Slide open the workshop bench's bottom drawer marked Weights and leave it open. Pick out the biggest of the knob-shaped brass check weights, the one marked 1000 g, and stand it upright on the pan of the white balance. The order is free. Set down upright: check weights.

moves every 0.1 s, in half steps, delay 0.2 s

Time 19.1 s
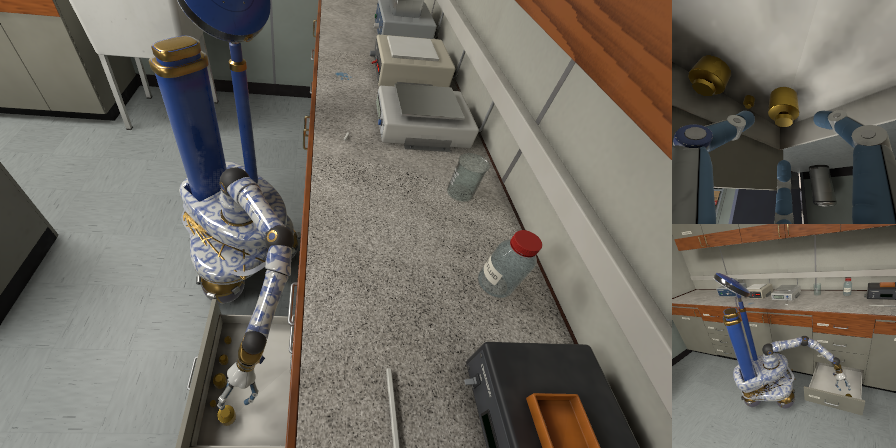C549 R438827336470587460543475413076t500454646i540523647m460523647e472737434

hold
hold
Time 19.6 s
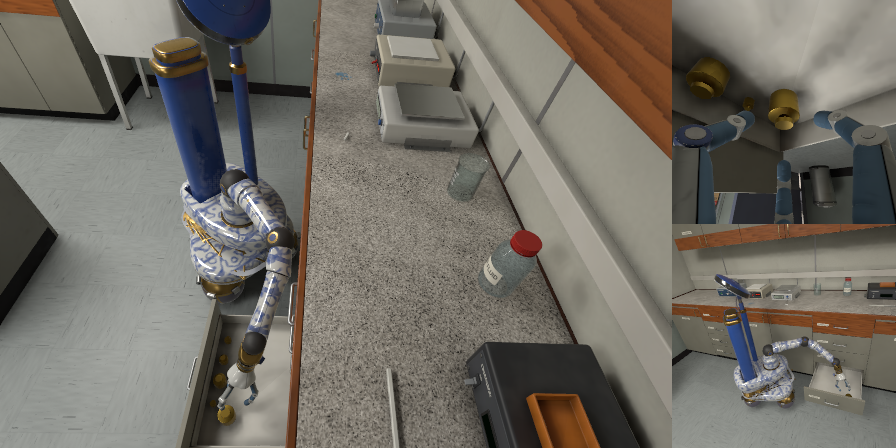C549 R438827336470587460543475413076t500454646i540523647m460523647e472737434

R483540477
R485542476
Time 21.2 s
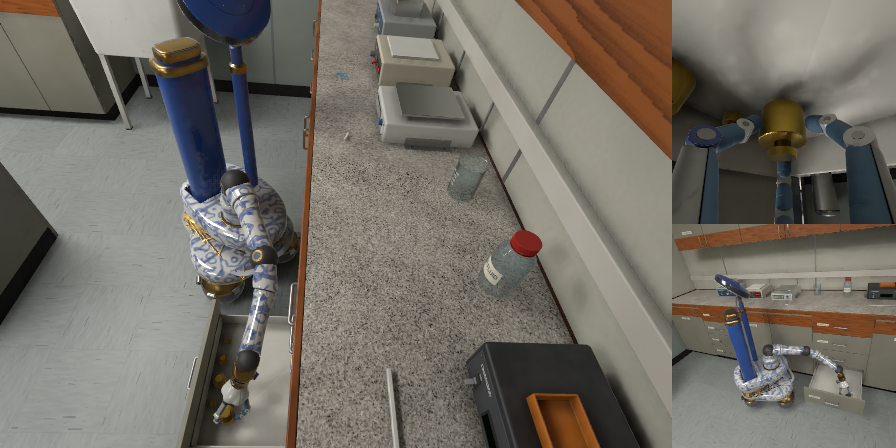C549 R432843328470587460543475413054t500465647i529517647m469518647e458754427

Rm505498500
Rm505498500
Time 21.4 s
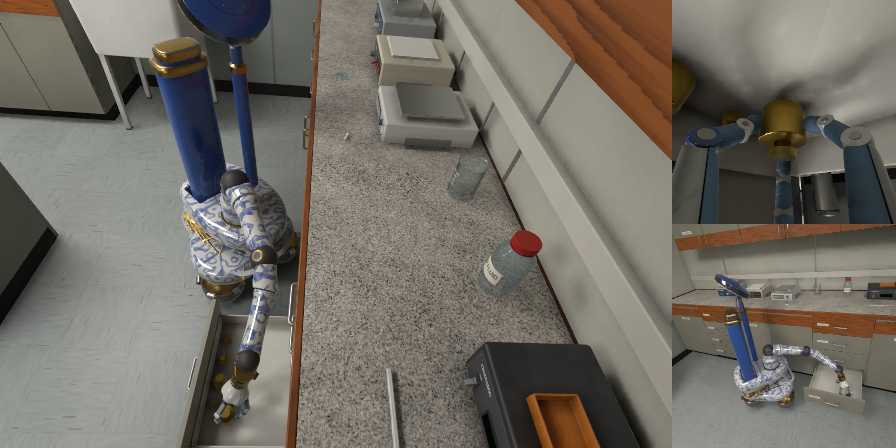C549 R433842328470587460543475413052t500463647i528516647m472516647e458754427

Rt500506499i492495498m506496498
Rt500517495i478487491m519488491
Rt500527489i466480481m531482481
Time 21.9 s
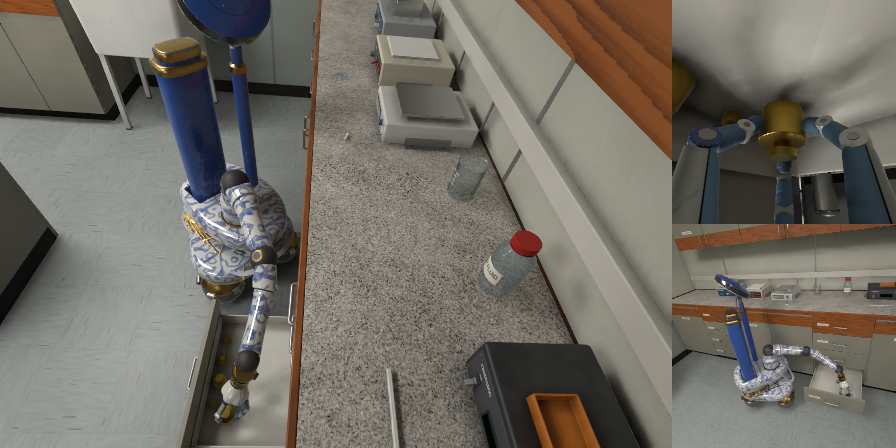C549 R432843328470587460543475413046t500467646i526516647m475514646e458754427

Rt500527488i466478478
Rm534481478
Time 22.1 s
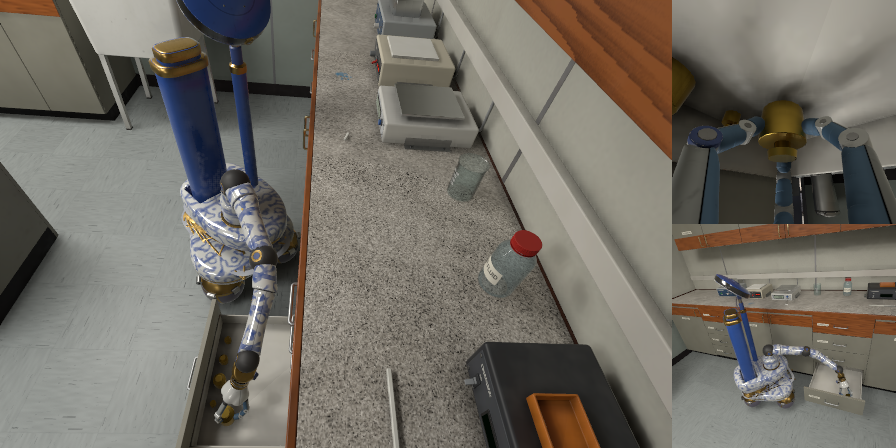C549 R432843328470587461543475413045t500468646i525517646m475515646e458754427

R502494499t500526489
R502488499e505490502
R500478500e505480502
R500464500e505470502
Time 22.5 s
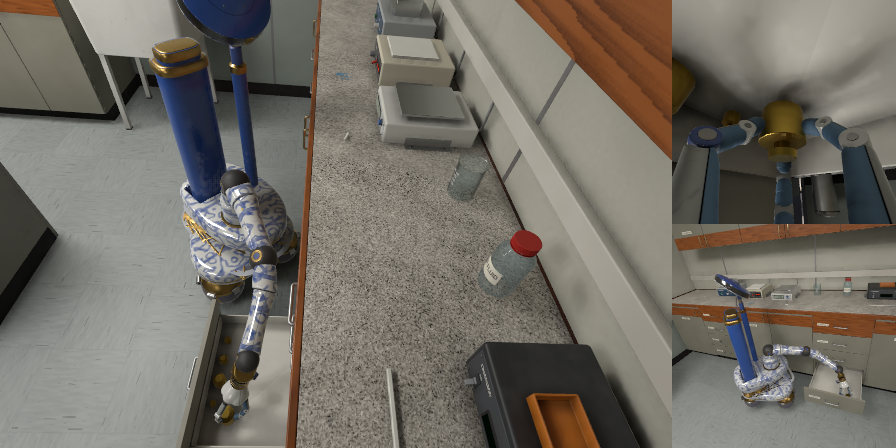C549 R432843328470587461543475413045t500467646i526516646m475514646e458754427

R502454499e503460503
R503446501e507450501
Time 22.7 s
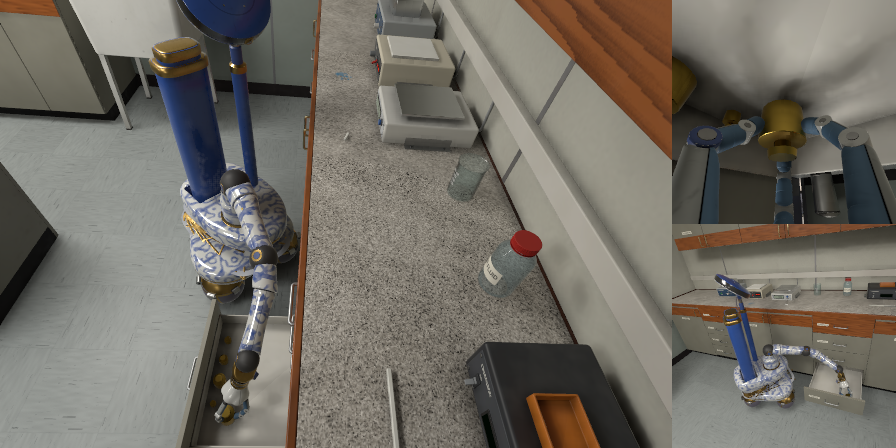C549 R432840328470587461543475413045t500467646i526515647m476514646e458751427

R501440502e510444502
R500436500e510442502
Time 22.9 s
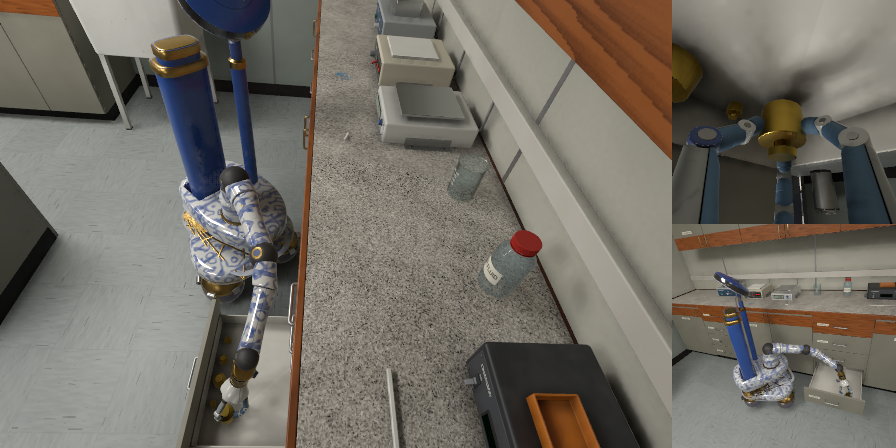C549 R433836328470587461543475413045t500467646i526515647m476514646e459746427

R500444500e504450500
R502448499e503452501
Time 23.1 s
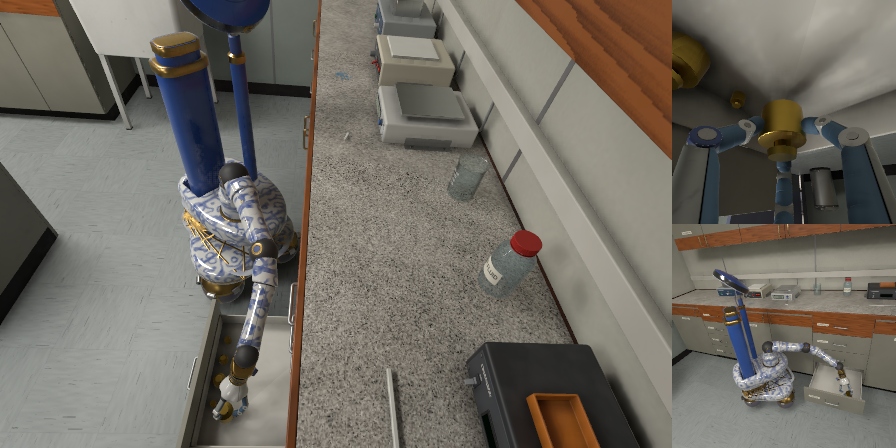C549 R433830329470587460543475413045t500467646i526515647m476514646e459740427

R501452502e503454501
R500452500e503454501
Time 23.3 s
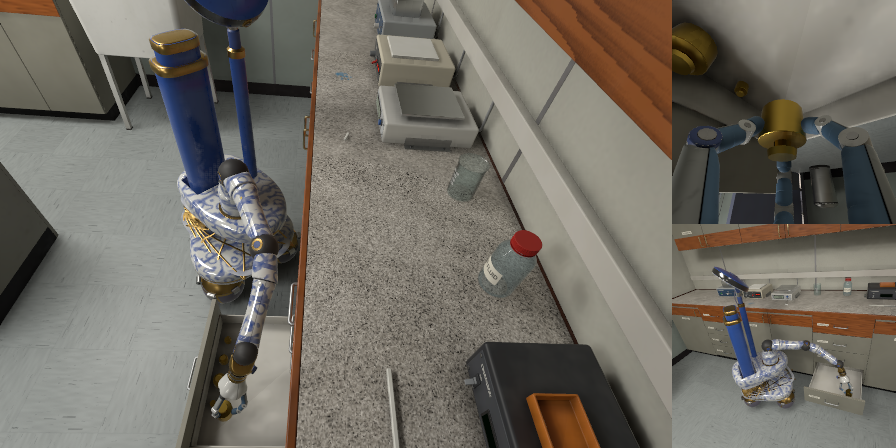C549 R433824328470587460543475413045t500467646i526515647m476514646e459735427

R500456500e503460501
R500458500e503462501
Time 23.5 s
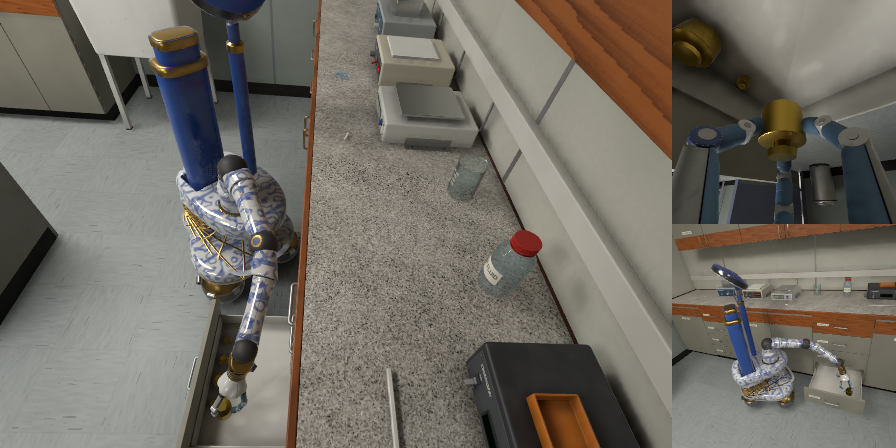C549 R432820328470587460543475413045t500467646i526515647m476514646e459731427

R501458502e503460501
R503452501e503454501
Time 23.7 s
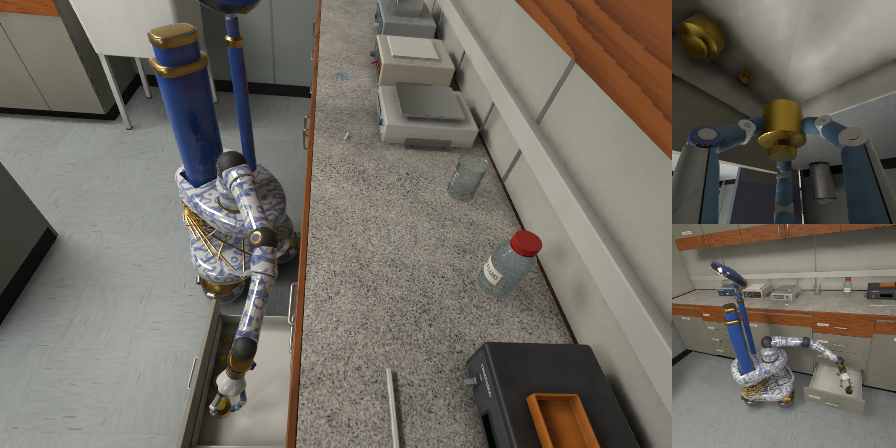C549 R432816328470587460543475413045t500467646i526515647m476514646e459727427

R502448499i465481478e503450501
R500452500e503456501
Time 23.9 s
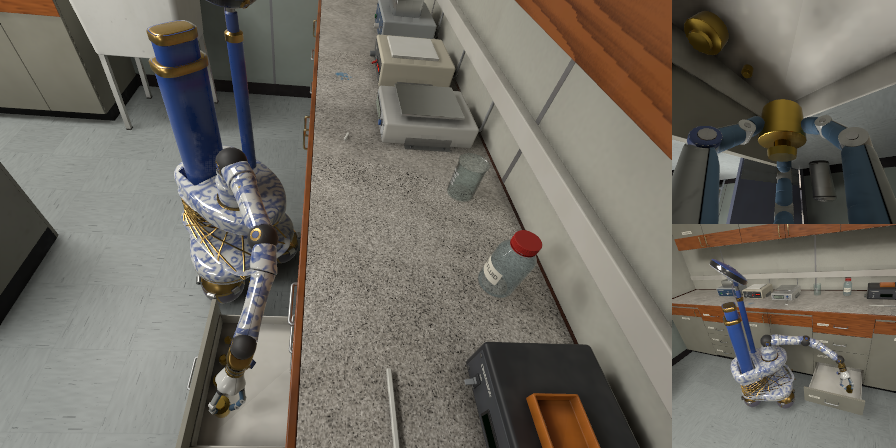C549 R433813328470587460543475413045t500467646i526515647m476514646e459723427

R499454503e503456501
R501450502e503452501
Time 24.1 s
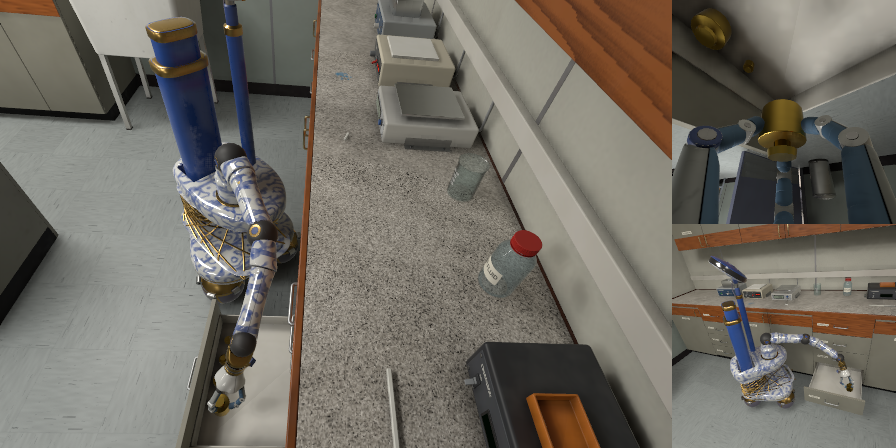C549 R433808328470587460543475413045t500467646i526515647m476514646e459718427

R502446499e503450503
R500450500e503452503
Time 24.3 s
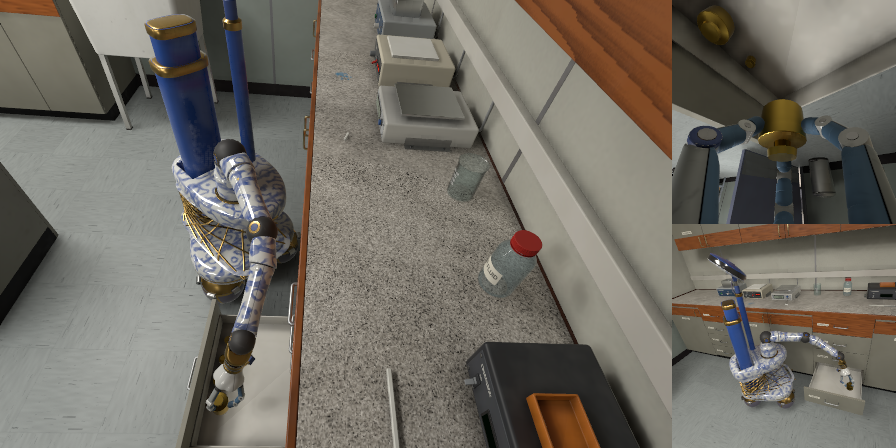C549 R433802328470587460543475413045t500467646i526515647m476514646e459714427

R501452502e503454501
R501450502e503454501
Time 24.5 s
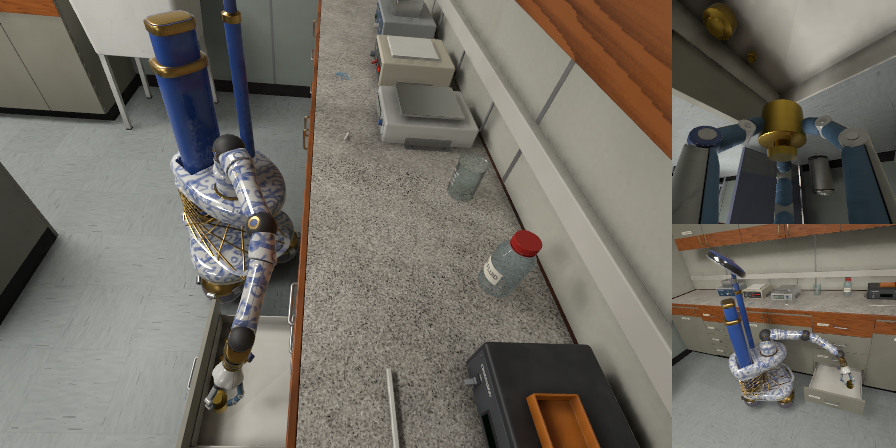C549 R433798328470587460543475413045t500467646i526516647m476514646e459709427

R500448500e503452501
R500452500e503454501
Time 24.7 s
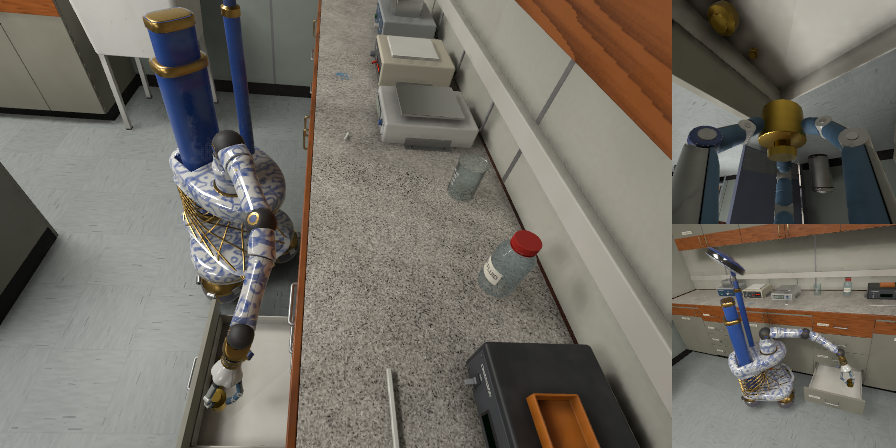C549 R433794328470587460543475413045t500467646i526516647m476514646e459704427

R501456502e503458501
R501452502e505454502
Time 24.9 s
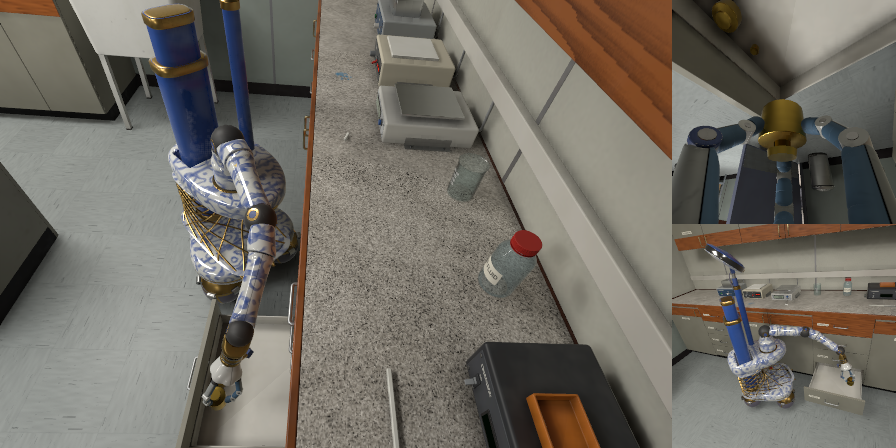C549 R432789328470587460543475413045t500467646i526516647m476514646e459700427

R502452499e503456503
R502456499e500460500
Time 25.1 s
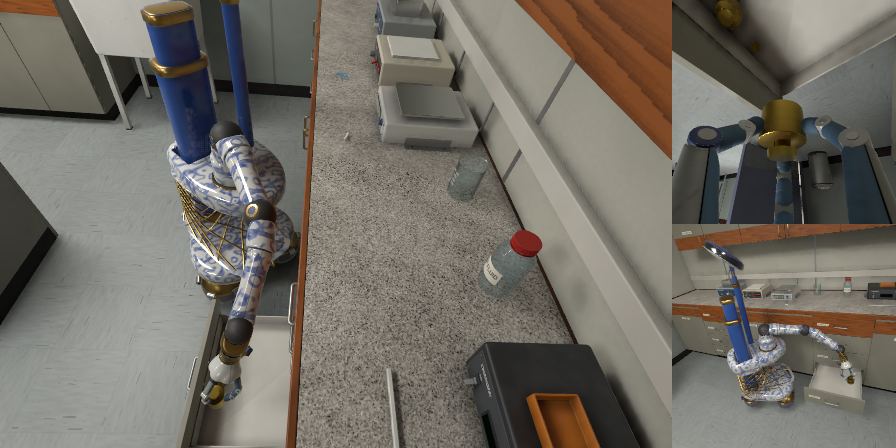C549 R432785328470587460543475413045t500467646i526516647m476514646e459695427

R501454502e503456501
R501450502e505452502
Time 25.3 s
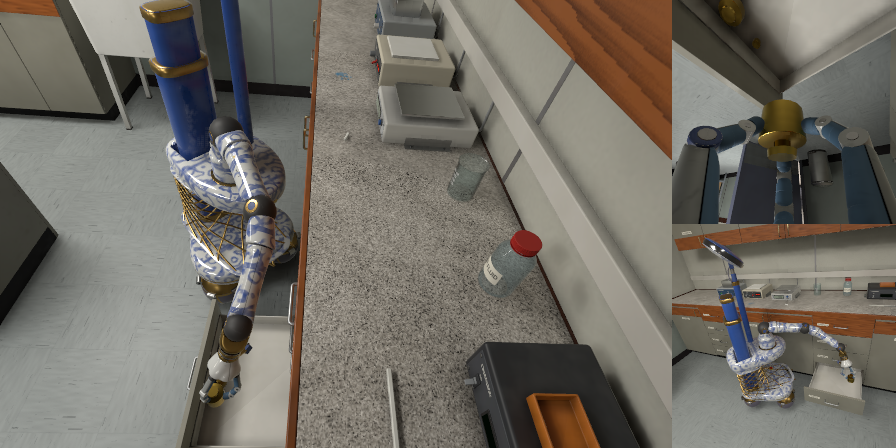C549 R433781328470587460543475413045t500467646i526516647m476514646e459692427

R501454502e505456502
R500458500e501460502
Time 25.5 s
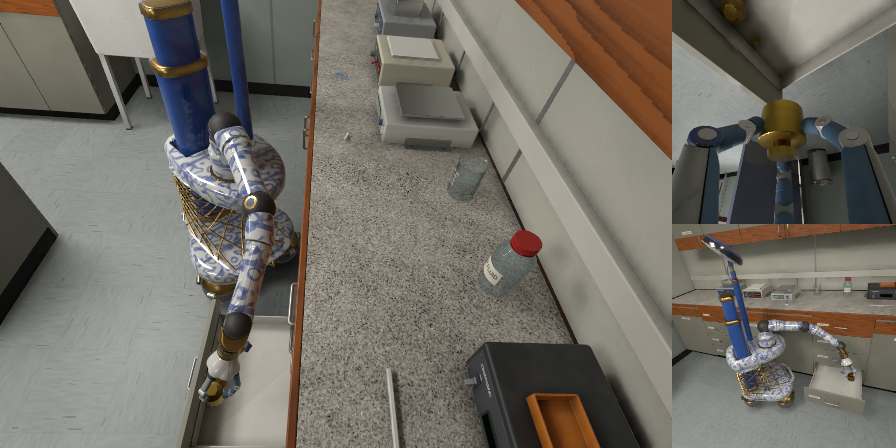C549 R433775328470587460543475413045t500467646i526516647m476514646e459687427

R500454500e501456502
R500452500e503456501
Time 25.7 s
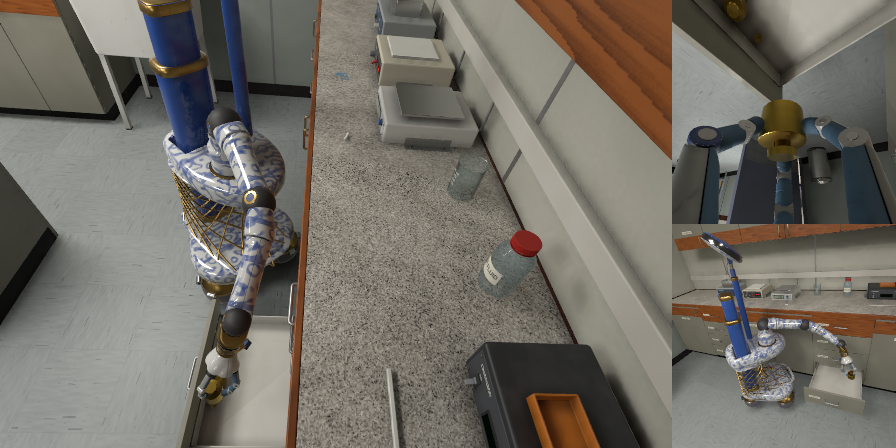C549 R433773328470587460543475413045t500467646i526516647m476514646e459683427

R501456502e505460502
R501464502e503466501
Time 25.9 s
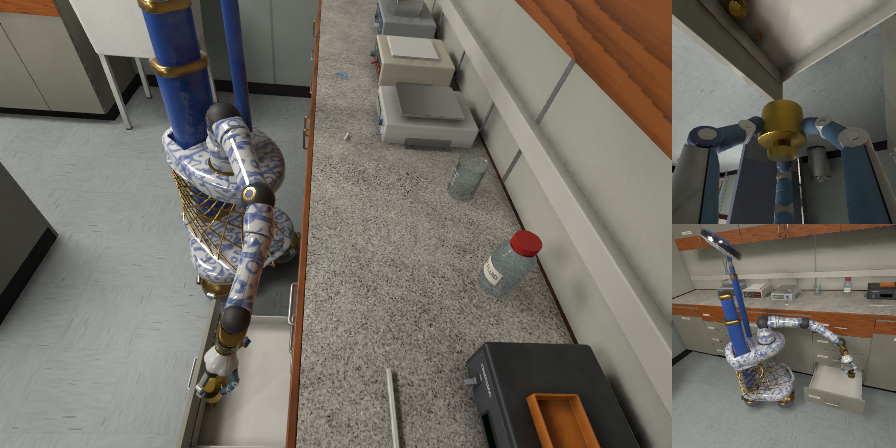C549 R432767328470587460543475413045t500467646i526516647m476514646e459679427

R501472502e498474501
R501484502
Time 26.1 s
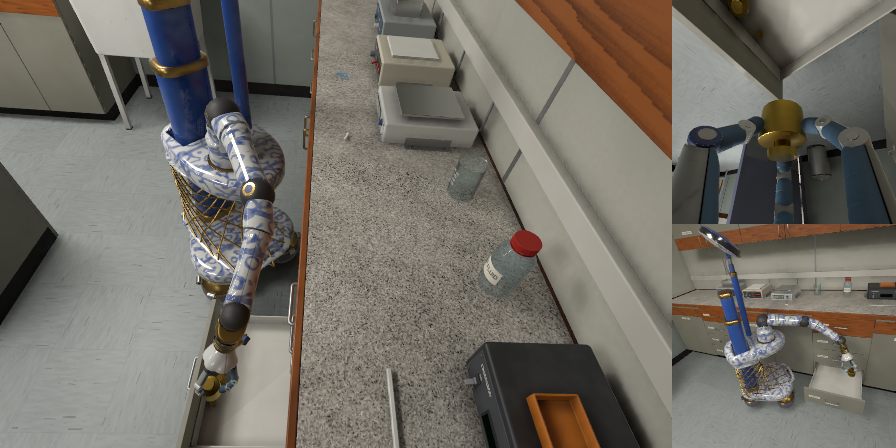C549 R433765328470587460543475413045t500467646i526516647m476514646e459675427

hold
hold
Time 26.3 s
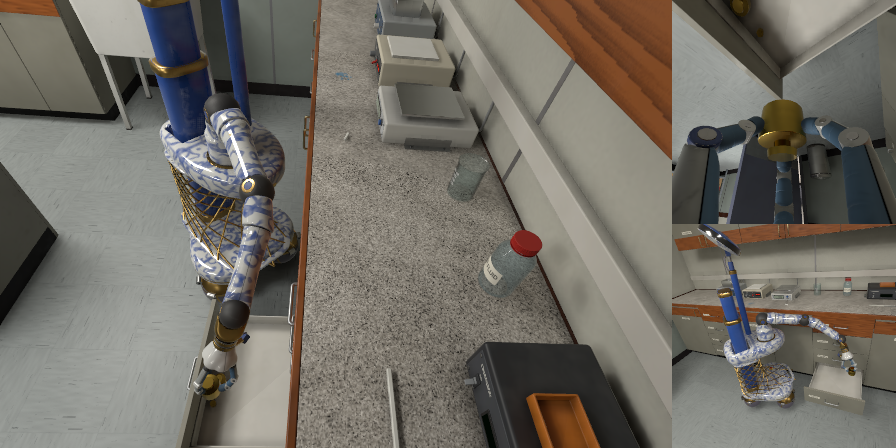C549 R432763328470587460543475413045t500467646i526516647m476514646e458674427

hold
hold
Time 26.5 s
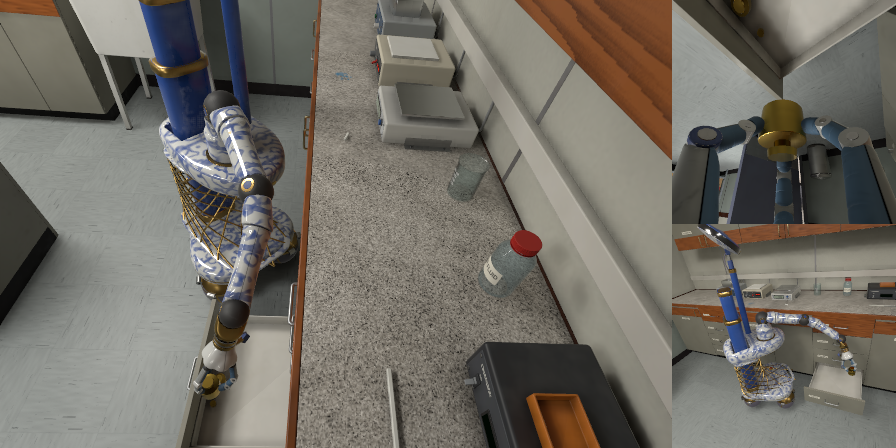C549 R432763329470587461543475413045t500467646i526516647m476514646e459674427

hold
R506470504498492501500
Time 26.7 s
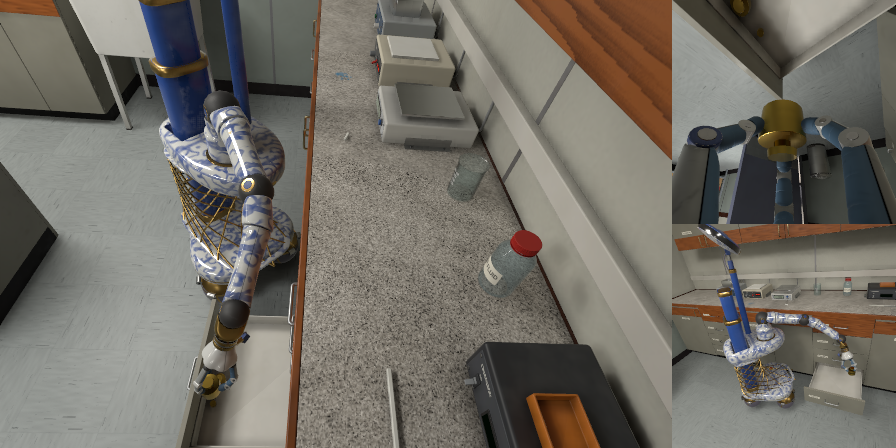C549 R433763328470587460543475413045t500467646i526516647m476514646e459674427

R514444511498484501500
R522414521500476500500
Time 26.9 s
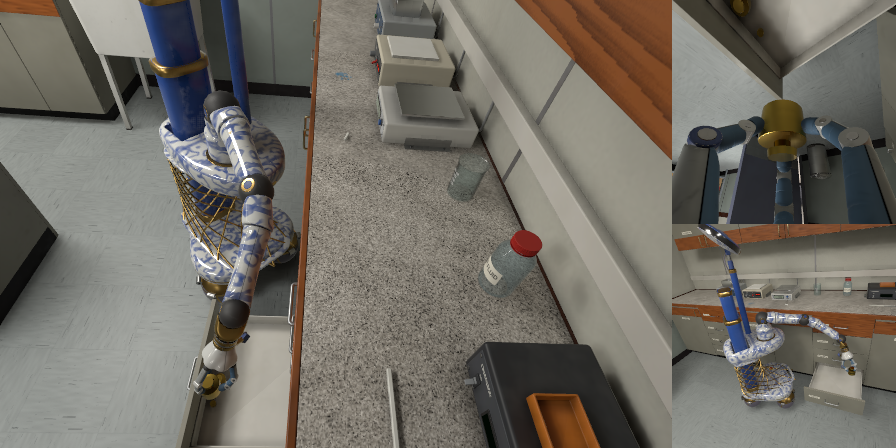C549 R433761328471587459545475414045t500467646i526515647m476514646e460672428

R527398525500470500500
R530386528500466500500
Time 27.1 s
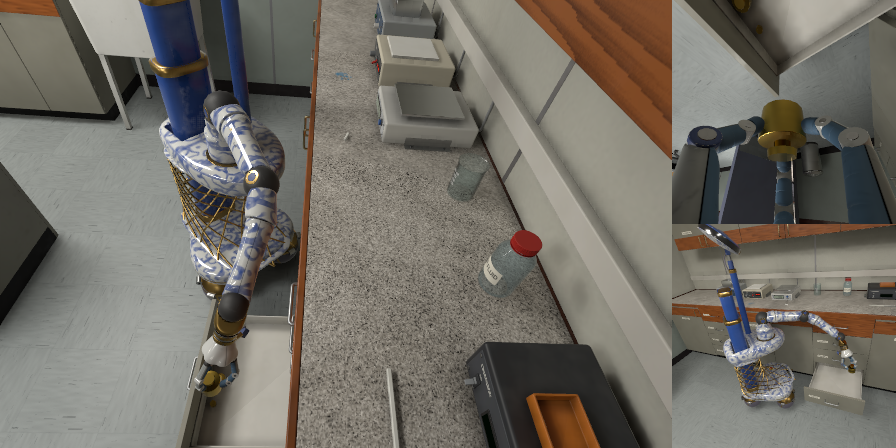C549 R436751331476586456554475420045t500467646i526516647m476514646e465662429

R532386532501464502500
R529386531501464502500
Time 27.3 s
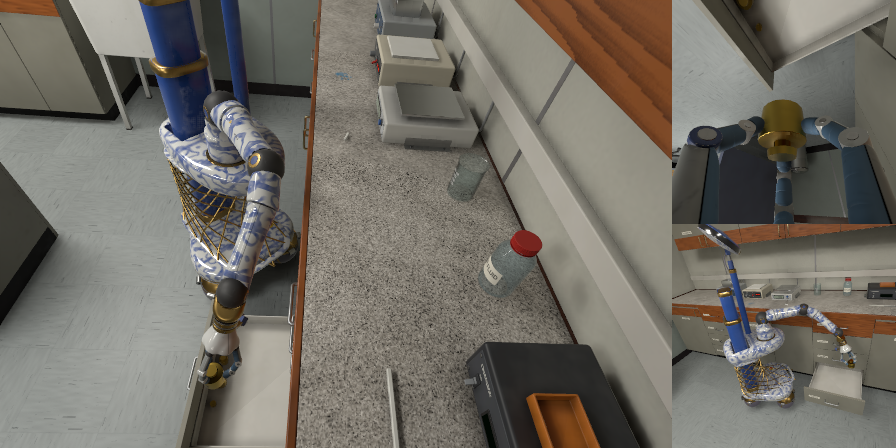C549 R438743333480586454562474426045t500467646i526516647m476514646e467647432

R528384529501464502500e485386535
R527384527500464500500
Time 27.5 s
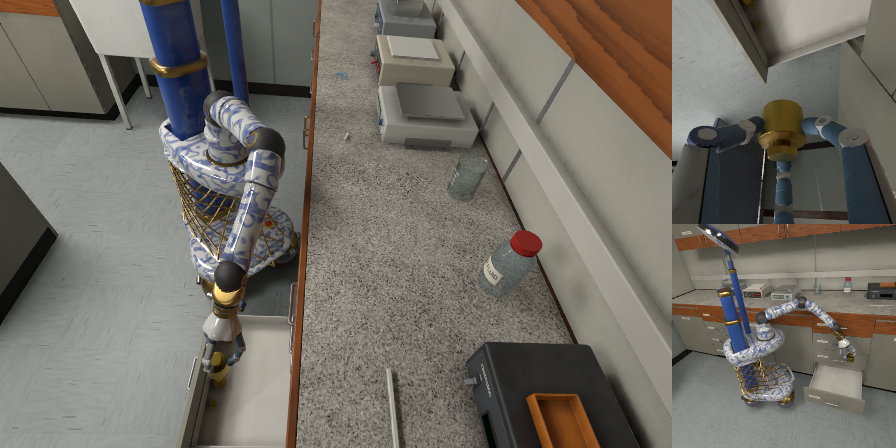C549 R442732336486586452571475434045t500467646i526516647m476514646e466634435

R527384527500464500500
R527382527500464500500
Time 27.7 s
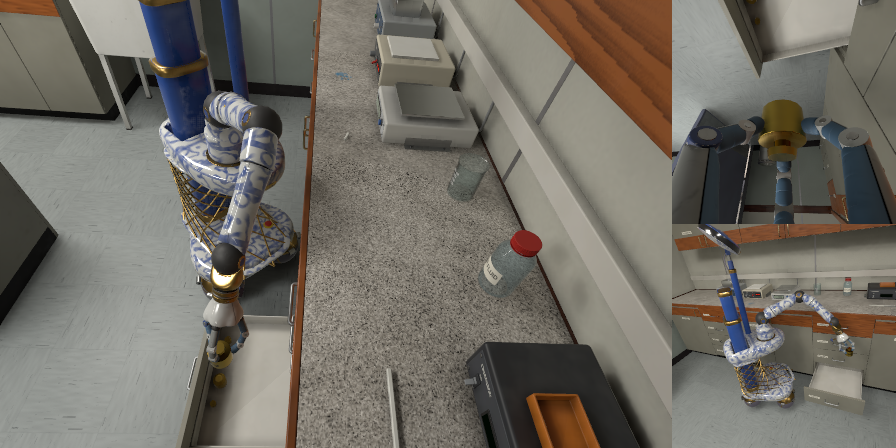C549 R446720339492586450579475445045t500467646i526516647m476514646e463623439

R527384527500466500500i465480477m533483478
R527384527500466500500
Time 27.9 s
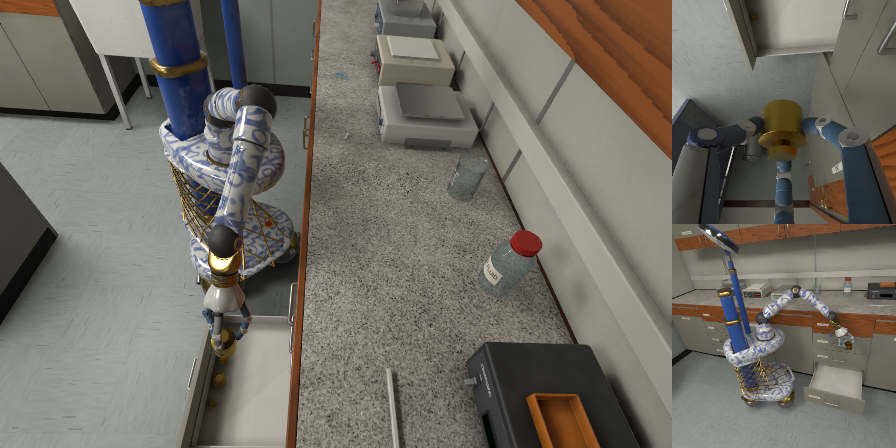C549 R449709342499586450586475456045t500467646i526516647m476514646e460612443

R527386527500464500500e473442543
R527384527500464500500e473448543
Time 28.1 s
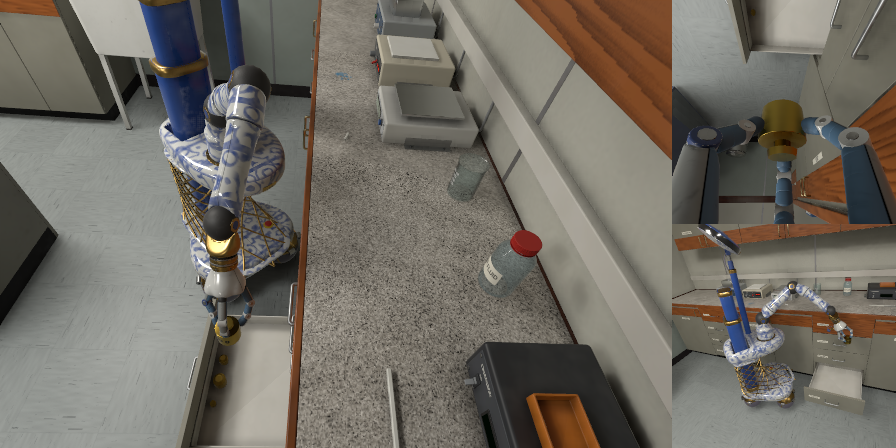C549 R452698345505586450591475467045t500467646i526515646m476514646e456605448

R529384526500464500500
R531386530500464500500
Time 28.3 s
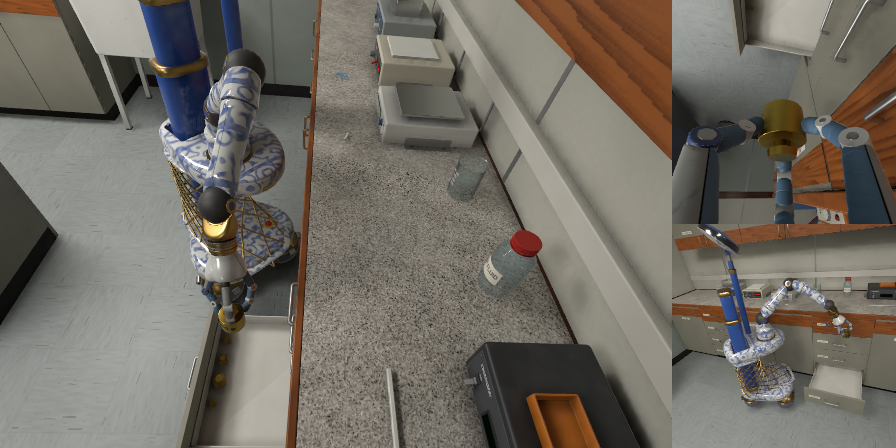C549 R456686348512587451595475479045t500467646i526515646m476514646e453599453

R536390532500462500500
R541396539500462500500
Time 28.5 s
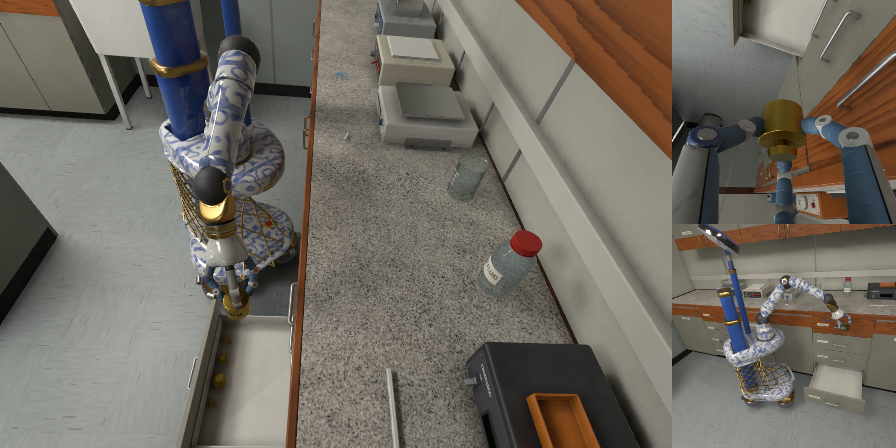C549 R459675351518587453597475492045t500467646i526515646m476514646e450594457

R546406543500464500500
R555414550500468500500
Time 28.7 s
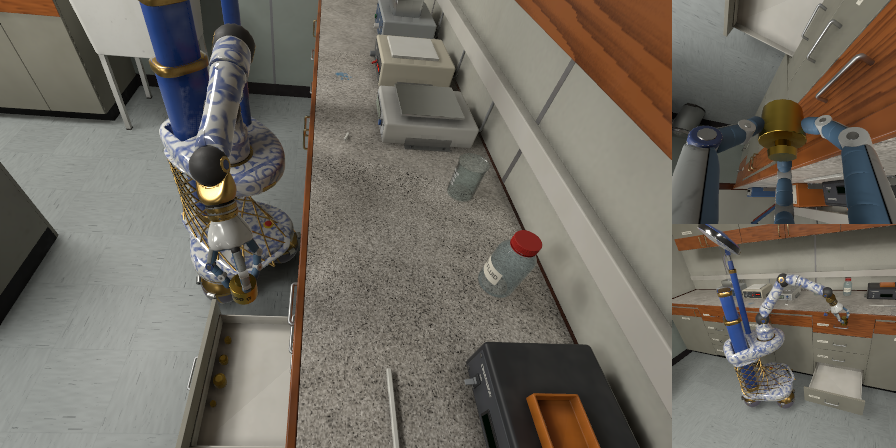C549 R464665354525587457597475506045t500467646i526515646m476514646e447591461

R562422556500472500500
R570432563500480500500i464481477m533482479
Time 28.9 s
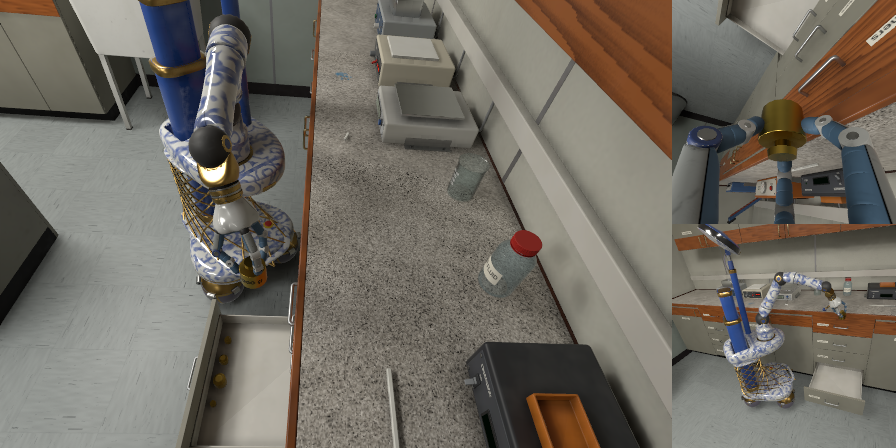C549 R470657360529587460595476517045t500467646i526515646m476514646e445588465

R572444569500486500500
R578456572499490498500
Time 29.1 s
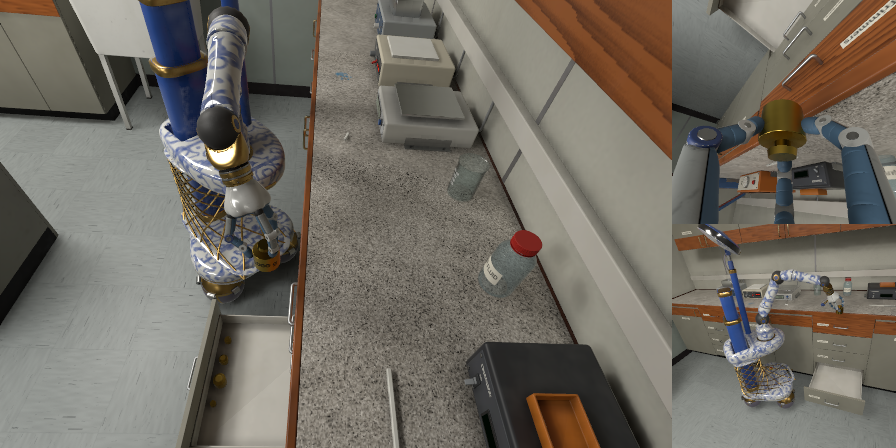C549 R477650366532587462594476525045t500467646i526515646m476514646e444585470

R582466575499490498500e504482549
R580476576502490499500
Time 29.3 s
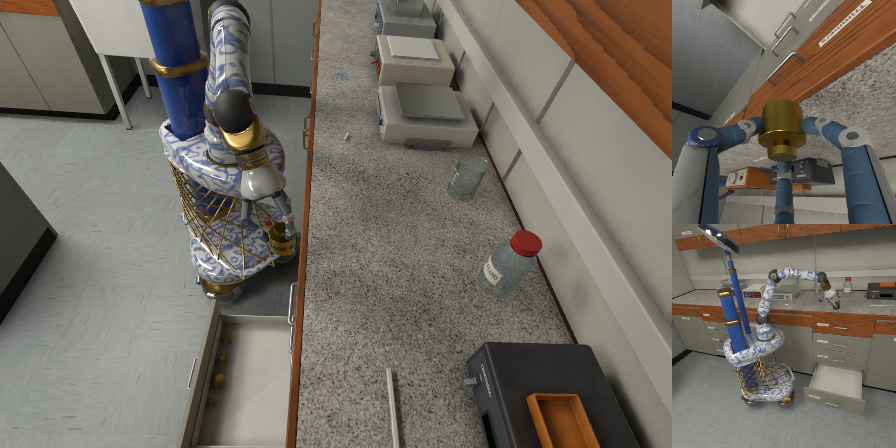C549 R486646374534587463593476529045t500467646i526515646m476514646e444583476

R579480579502492499500
R576480582500492500500
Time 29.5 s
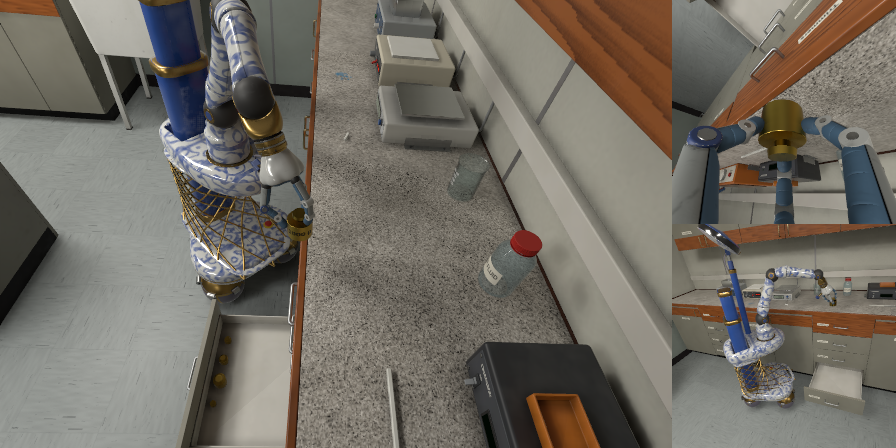C549 R495644382535587465592476532045t500467646i526516646m476514646e445582480

R576478587499490498500
R570480587499490498500
